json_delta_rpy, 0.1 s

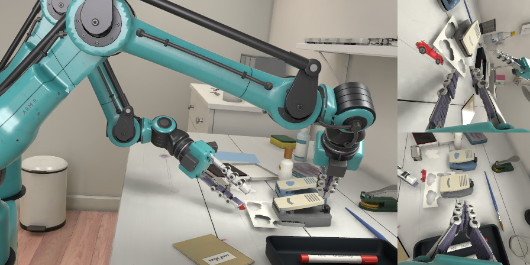R 725 -242 119, 33 55 -76, 86 -52 0, 0. L 602 -83 51, 59 -69 -43, 28 -32 91, 31. Camera 170 -955 394, 33 92 -21, 94 -32 10

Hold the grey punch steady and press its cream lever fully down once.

{"left": {"position": {"x": 3.5, "y": -2.0, "z": 3.6}, "rotation": {"roll": 3.6, "pitch": -1.2, "yaw": -1.1}, "grip": 0.34}}
